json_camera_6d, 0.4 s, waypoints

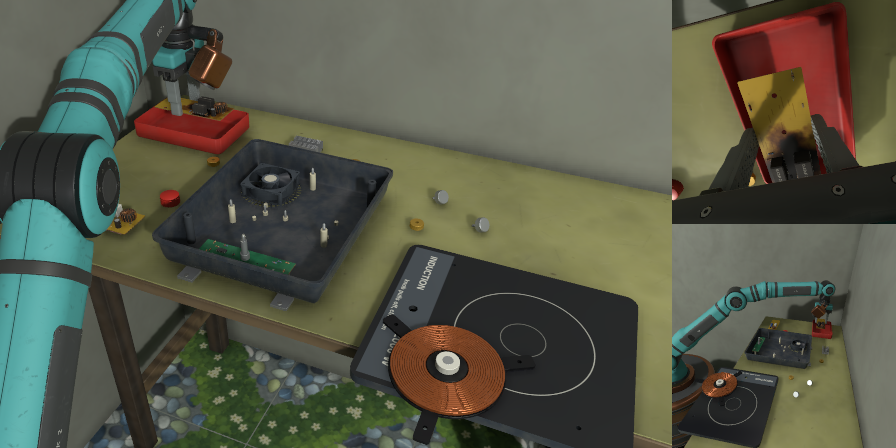R -300 -243 1279, -1 81 59, 37 -54 75, 55. Base. Camera 639, 1 -80 -59
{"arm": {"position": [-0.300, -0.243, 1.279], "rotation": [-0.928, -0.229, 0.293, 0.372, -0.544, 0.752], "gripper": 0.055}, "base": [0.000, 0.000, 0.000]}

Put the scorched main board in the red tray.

{"arm": {"position": [-0.306, -0.236, 1.295], "rotation": [-0.928, -0.233, 0.291, 0.372, -0.546, 0.750], "gripper": 0.045}, "base": [0.000, 0.000, 0.000]}
